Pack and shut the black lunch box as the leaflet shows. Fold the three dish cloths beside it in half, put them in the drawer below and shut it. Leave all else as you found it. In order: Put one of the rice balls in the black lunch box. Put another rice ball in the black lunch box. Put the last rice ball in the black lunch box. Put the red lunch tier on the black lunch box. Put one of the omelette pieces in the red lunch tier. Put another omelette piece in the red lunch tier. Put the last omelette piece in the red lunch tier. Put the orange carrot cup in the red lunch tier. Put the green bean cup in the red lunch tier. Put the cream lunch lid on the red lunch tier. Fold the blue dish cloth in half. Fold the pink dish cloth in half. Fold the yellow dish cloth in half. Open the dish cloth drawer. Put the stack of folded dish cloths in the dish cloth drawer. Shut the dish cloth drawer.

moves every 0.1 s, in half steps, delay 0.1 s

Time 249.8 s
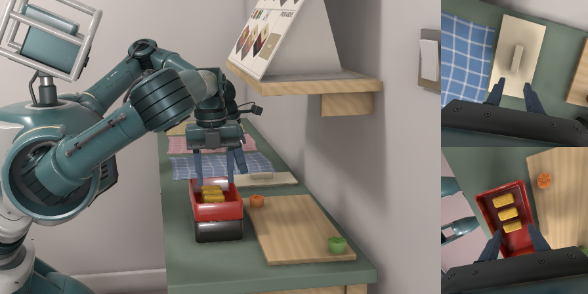C515 R496600549506600502600494502055e477542474 L513614623525597503513500401039e445541669

R527488521508530482500
R529490523508530480500
R527494521508530482500
R524498519509530484500
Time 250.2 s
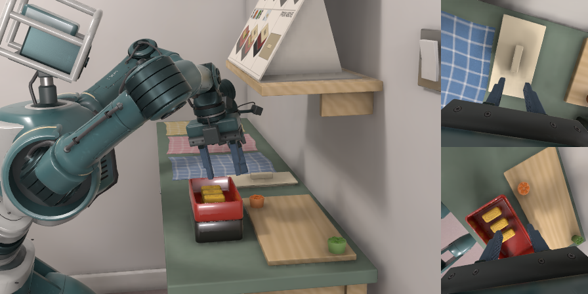C515 R501598553521598505596480480052e475537477 L513614623525597503513500401039e445542669

R524500519512530487500
R524500519512532489500
R524500519514532489500
R524502519514532489500
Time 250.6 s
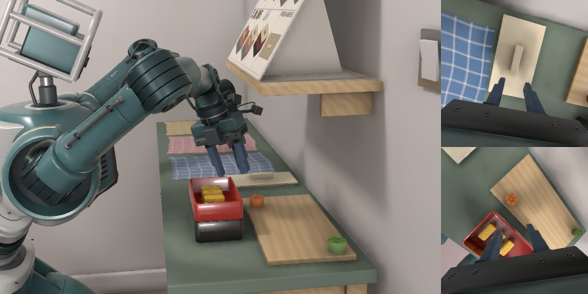C515 R506598557531595506587475457052e475535480 L513614623525597503513500401039e445542669

R524504517514532491500
R524504519514532491500e498488521
R522504518514530489500
R520504518514530489500
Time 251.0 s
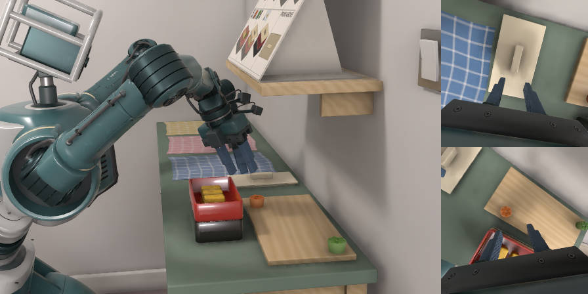C515 R512598561539592508572475435052e476533484 L513614623525597503513500401039e445542669

R520506518515532493500
R518510517514532499500
R515518515513532505500
R513526516512532508500
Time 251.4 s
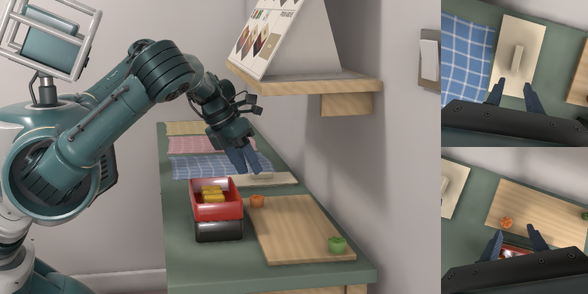C515 R515600565544589508554480418052e476532489 L513614623525597503513500401039e445542669

R511532516512532510500
R510534516513532512500
R509536514513532512500
R509534512513530512500
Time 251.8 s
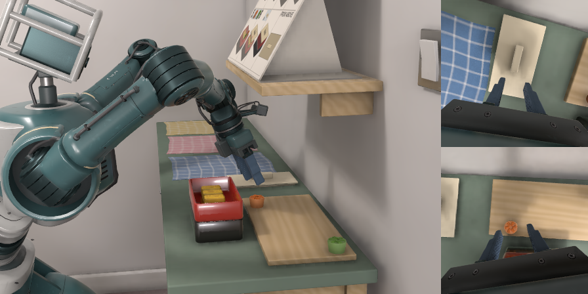C515 R518607568539592506534492406052e480535494 L513614623525597503513500401039e445542669

R506530509507526515500
R502526508504520518500
R499518506501516516500
R498512502500512512500
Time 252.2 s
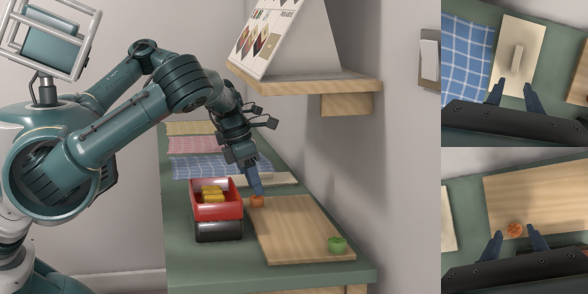C515 R519613570529596504517499401052e484539498 L513614623525597503513500401039e445542669

hold
R500502500
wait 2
R502504500
R502506500
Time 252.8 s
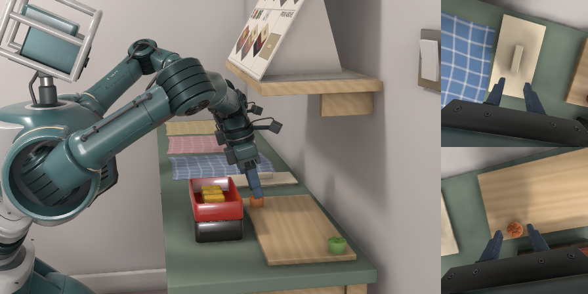C515 R519614570526597503513499401052e485540499 L513614623525597503513500401039e445542669

R502512502e501498504
R500514502500500502497
R500516500
R502516500500500500500
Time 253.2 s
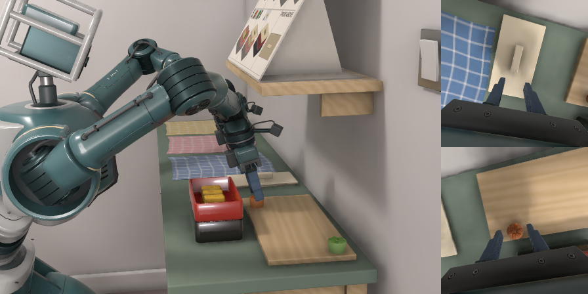C515 R519616571525597503513500401049e485540500 L513614623525597503513500401039e445541669

R502512500
R500508500
R500504500
hold
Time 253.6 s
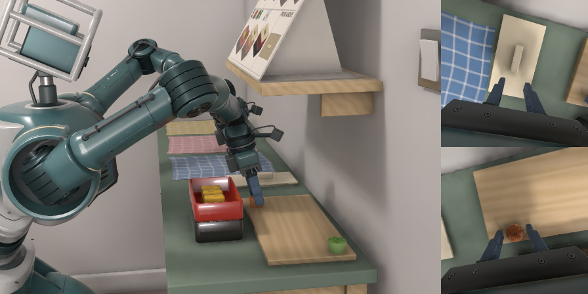C515 R519619570525597503513500401049e486541500 L513614623525597503513500401039e445541669

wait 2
R500500500500500500497
R500500500500500500496
hold
R500500500500500500497
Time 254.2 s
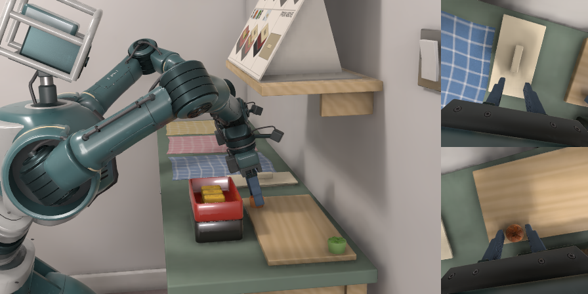C515 R519619571525597503513500401045e486541500 L513614623525597503513500401039e445541669

hold
R500500500500500500497
hold
R500500500500500500497
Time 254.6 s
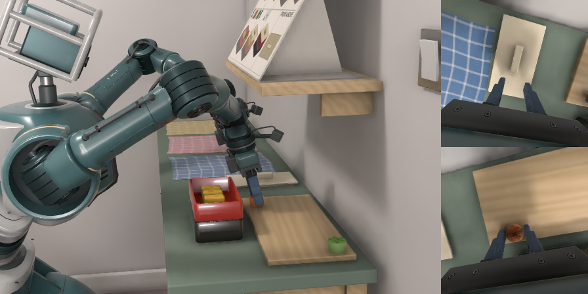C515 R519619571525597503513500401039e486541500 L513614623525597503513500401039e445541669

hold
R500500500500500500497
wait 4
R500496500
R500490500502500498500
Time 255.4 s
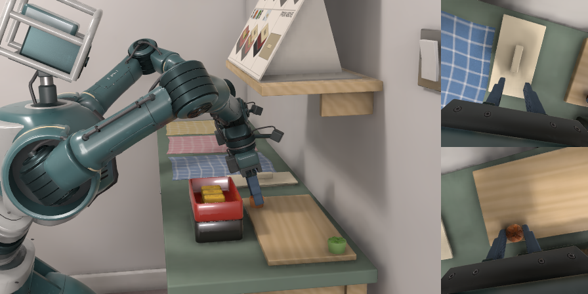C515 R519619571525597503513500401034e486541500 L513614623525597503513500401039e445541669

R502480500501500496500
R502474500501500494500
R501468494501500485500
R501460485503500477500
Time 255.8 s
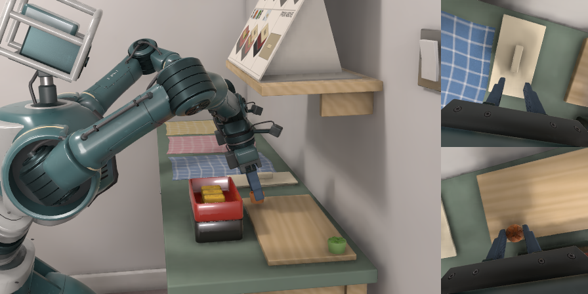C515 R520616570528596504513500401034e485540499 L513614623525597503513500401039e445541669

R499456474503500477500
R495456466502500479500
R490456463501500485500
R488456464502500489500
